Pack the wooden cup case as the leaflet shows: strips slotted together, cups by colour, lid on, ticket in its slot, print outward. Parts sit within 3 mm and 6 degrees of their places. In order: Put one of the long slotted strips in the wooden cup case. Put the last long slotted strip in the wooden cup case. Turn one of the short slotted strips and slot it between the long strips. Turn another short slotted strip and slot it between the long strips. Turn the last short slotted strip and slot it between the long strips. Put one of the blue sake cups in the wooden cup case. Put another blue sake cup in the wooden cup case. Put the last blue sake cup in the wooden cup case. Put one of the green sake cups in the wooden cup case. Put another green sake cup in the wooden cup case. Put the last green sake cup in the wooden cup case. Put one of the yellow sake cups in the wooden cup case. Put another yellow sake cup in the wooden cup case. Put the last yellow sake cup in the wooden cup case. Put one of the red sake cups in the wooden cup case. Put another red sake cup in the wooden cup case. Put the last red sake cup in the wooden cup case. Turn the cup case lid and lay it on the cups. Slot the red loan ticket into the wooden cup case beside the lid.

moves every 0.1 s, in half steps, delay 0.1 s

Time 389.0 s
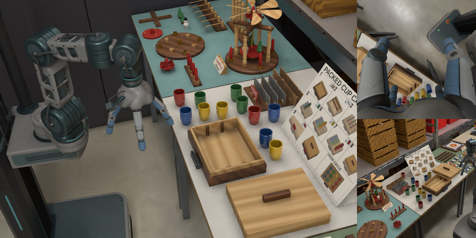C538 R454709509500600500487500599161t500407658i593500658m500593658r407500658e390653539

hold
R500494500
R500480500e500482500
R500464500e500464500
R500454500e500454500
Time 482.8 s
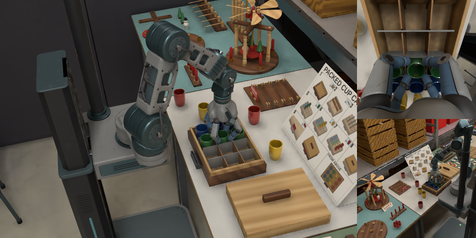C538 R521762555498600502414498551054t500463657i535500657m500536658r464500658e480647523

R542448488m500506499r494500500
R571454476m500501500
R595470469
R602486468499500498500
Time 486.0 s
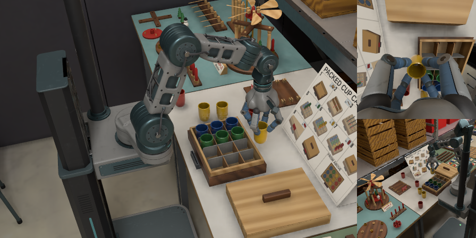C538 R544742539501600500414501551040t500470657i531500657m500530657r470500657e485646517

R387500494500500503500
R387502494
R390502494
R394504493
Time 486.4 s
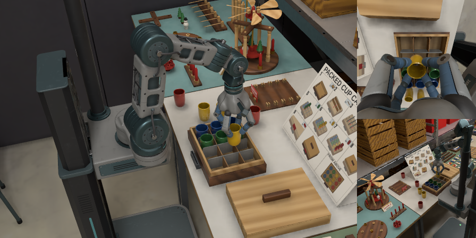C538 R524742538501600500414501551040t500470657i531500657m500530657r470500657e466642511

R414508495
R439512497
R467510499
hold
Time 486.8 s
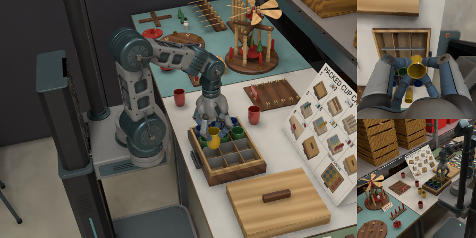C538 R510744537501600500414501551040t500470657i531500657m500530657r470500657e456642506

hold
hold
R500522500500500503500e510502515
R498548501501500502500
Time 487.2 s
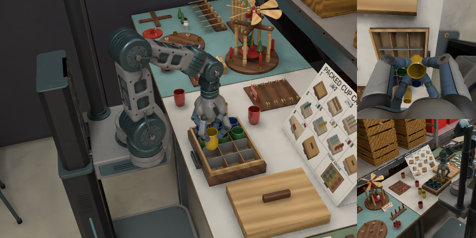C538 R510746537500600500414500551040t500470657i531500657m500530657r470500657e457642507

R498570501501500502500
R501576502
R500568500
R499548498e525512520
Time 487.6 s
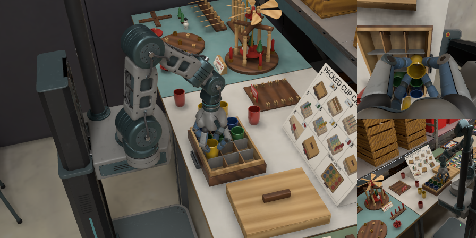C538 R510762537498600500414498551040t500470657i531500657m500530657r470500657e467643513

R500524500
hold
hold
Rt500506498i490500497m500489496r510500497
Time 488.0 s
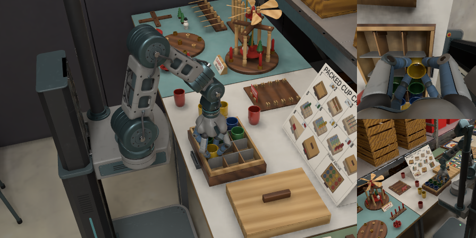C538 R510764537499600500414499551040t500470657i531500657m500530657r470500657e468645514

R500498500t500502499i497500499m500496499r503500499
Rt500499500i501500500m500501500r499500500
R500496500t500497500i503500500m500503500r497500500
R500478503t500495500i505500500m500505500r495500500
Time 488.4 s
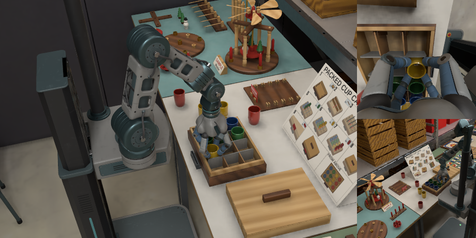C538 R510763537499600501414499551045t500468657i534500657m500532658r467500658e468645514

R502460511t500489500i511500500m500512500r490500500
R508450538t500491500i509500500m500509500r492500500
R515452566500502500500i505500500
R520466588500504500500
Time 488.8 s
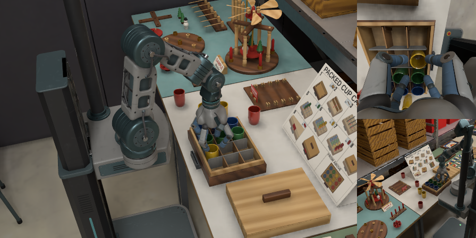C538 R511754544499600501414499552064t500459657i542500657m500541658r459500658e465643513

R524482598500506500500i499500500
R525494603500506500500
R525498603500508500500
R522500602500508500500
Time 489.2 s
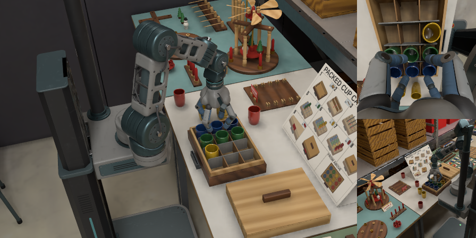C538 R516752565500600500417500556065t500458657i542500657m500542658r459500658e476645523

R522500602500508500500e546522563
R525502603500506500500e543526566
R524502601502506499500
R525506600502506499500
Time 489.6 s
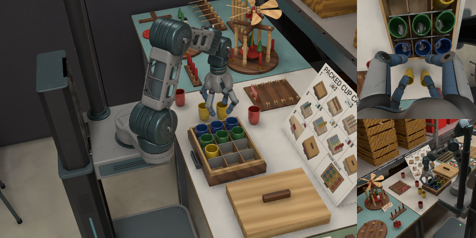C538 R521752587499600500420500560065t500458657i541500657m500542658r459500658e485650537

R521514592
R516524571502502499500
R509530545502502499500
R506520519
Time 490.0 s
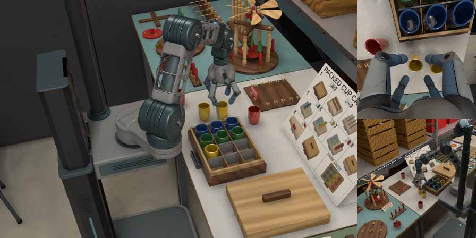C538 R525757602500600499422500562065t500458657i541500657m500542658r459500658e493655549

hold
R500500500
R499500498
hold
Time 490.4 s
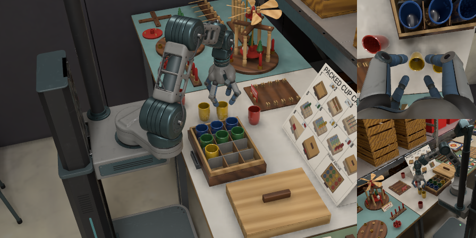C538 R525757603500600500422500562065t500458657i541500657m500542658r459500658e493655550

R499510498t500504501i495500500m500494500r505500500
R499528498
R499538498t500505500i495500500m500494500r505500500
R500538500t500506500i495500500m500494500r505500500
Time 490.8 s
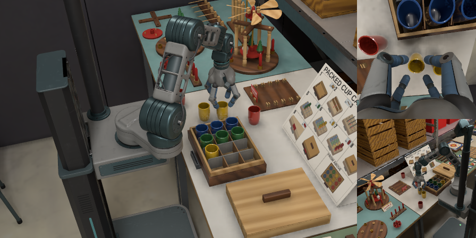C538 R525762603500600500422500562055t500462658i537500657m500536658r463500658e494657551

R500526500t500506500i495500500m500494500r505500500
R500512500t500505500i495500500m500494500r505500500
Rt500506500i495500500m500494500r505500500
Rt500501500i495500500m500499500r505500500
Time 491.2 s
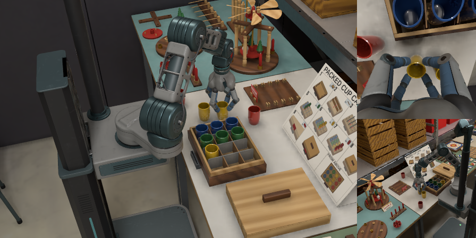C538 R525765603500600500422500562044t500468658i531500657m500531658r469500658e495658553

R500494500i495500500r505500500
R500482500t500504499i497500499m500493498r504500499
R500458500t500509497i492500496m500487495r509500496
R500430500t500512496i487500494m500483493r514500494
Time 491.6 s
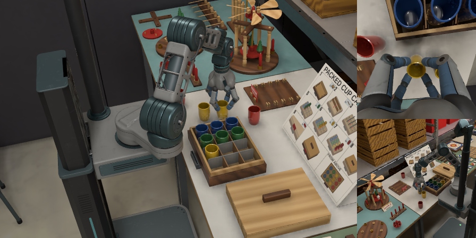C538 R525761603500600500422500562044t500468658i530500658m500531658r470500658e494656551

R500412484500498500500i486500494m500483493e475474458
R500412457500496500500t500511496
R499430425500496500500i487500495
R499458401500494500500
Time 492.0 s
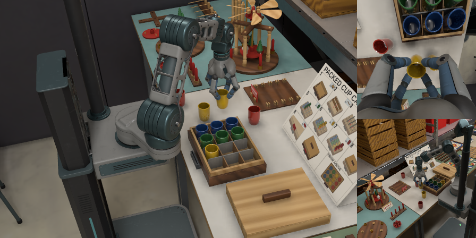C538 R525744594500600501420500560042t500469658i530500657m500530658r470500658e488650540

R500482389498492501500
R500494384498492501500
R500500384498492501500
R499500382498492501500
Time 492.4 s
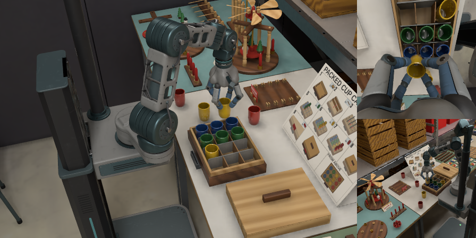C538 R525742568500600501416500555042t500469658i530500657m500530658r470500658e479645525

R499500385499492498500
R499502385499494498500
R498506399498496501500
R499510422498498501500
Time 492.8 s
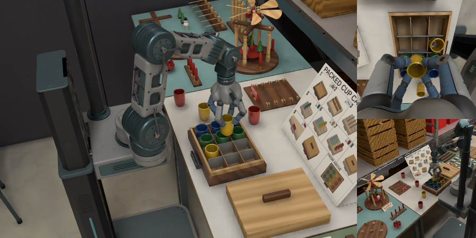C538 R524743547500600501414500552042t500469658i530500657m500530658r470500658e470643514

R501510452
R500504479
hold
hold
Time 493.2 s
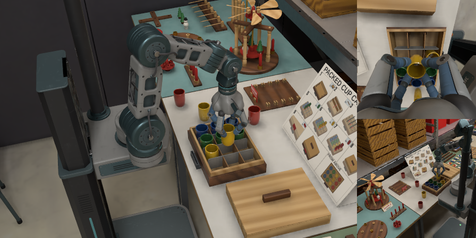C538 R524744541500600500414500551042t500469658i530500657m500530658r470500658e469643512

R501500502
hold
R500500500
R500512500
R500534500502498499500
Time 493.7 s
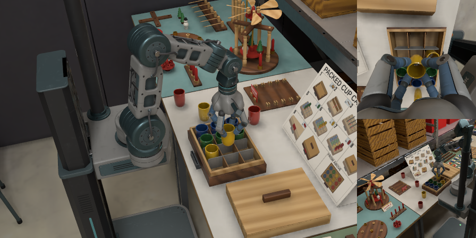C538 R524744541500600500414500551042t500469658i530500657m500530658r470500658e469643513

R500558500e523514515
R499576498e533520519
R497574500
R500558500
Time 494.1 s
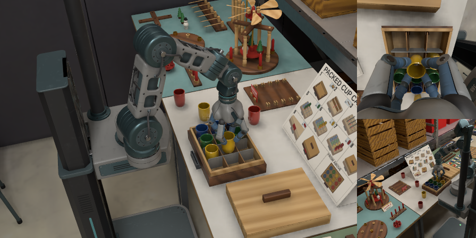C538 R524759541500600500414500551042t500469658i530500657m500530658r470500658e476646516

R500536500
Rm500484494r514500494
hold
hold
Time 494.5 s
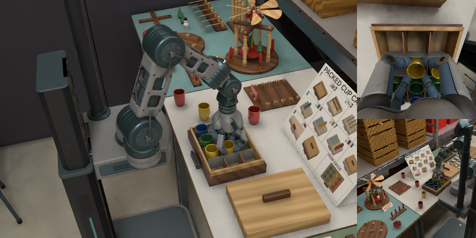C538 R524764541501600501414500551042t500469658i530500657m500530658r470500657e478647518

Rt500508497i490500497m500488496r510500496
R500500500t500503499i497500499m500496499r504500499
Rt500499500i501500500m500501500r499500500
R500496500t500497500i503500500m500503500r497500500
R498476504t500495500i505500500m500505500r495500500
R495454515t500489499i512500499m500512499r489500499
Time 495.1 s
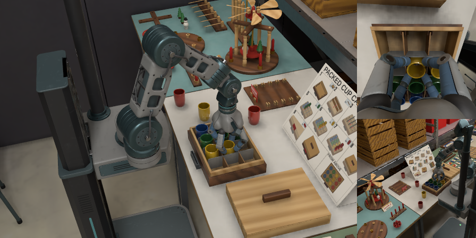C538 R524762541500600501414500551049t500466658i533500657m500533658r467500658e477647517

R487446546t500492500i509500500m500509499r491500500
R478452579
R474470602m500501500
R470486610t500501500
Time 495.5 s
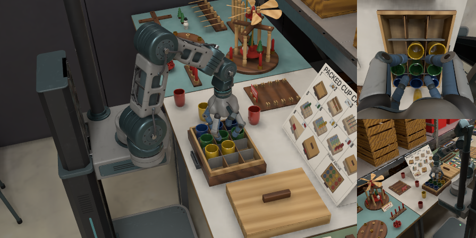C538 R519752558501600500414501551065t500458658i541500657m500542657r459500658e474645519

R467496612e519510547
R467500612500500503500e520514554
R467500612
R469502611
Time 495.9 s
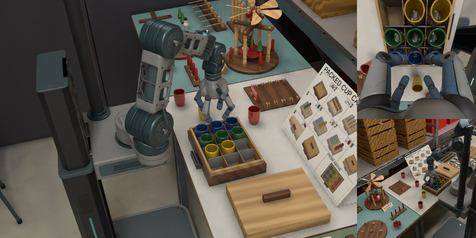C538 R513752579500600500414500551064t500459658i541500657m500541658r459500658e478647530

R469506611
R469512603
R477524580
R485530553
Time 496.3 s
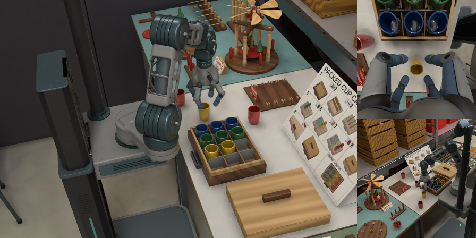C538 R507755601500600499414500551064t500459658i541500657m500541658r459500658e483650544

R494522524
R498508507
hold
hold
